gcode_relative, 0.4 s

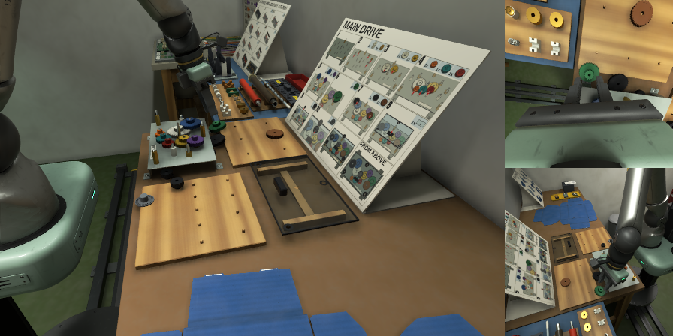R 437 249 64, 27 -1 -96, 23 -97 7, 28. Base. Camera 363 -534 362, 19 83 -53, 97 -24 -2

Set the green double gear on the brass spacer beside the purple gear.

G91 G1 X7.6 Y-0.8 Z-25.2 A0.4 B-0.3 C0.0 S28.5
